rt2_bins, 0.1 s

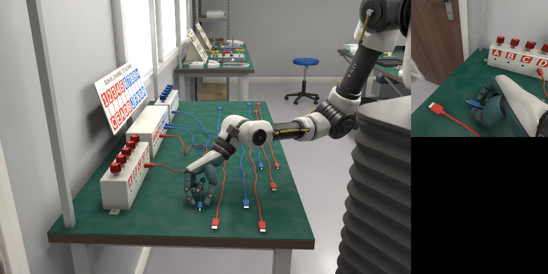R 478 -300 14, 24 47 -85, 89 -46 0, 10, tips 16 29 124, 15 64 125, 6 44 74, -10 40 66, -21 39 59. Base. Camera 842 461 507, -42 -84 -35, -89 45 -1

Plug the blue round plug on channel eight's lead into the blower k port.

0 128 128 128 128 128 128 246 128 128 128 128 128 128 128 128 128 128 128 128 128 128 128 128 128 128
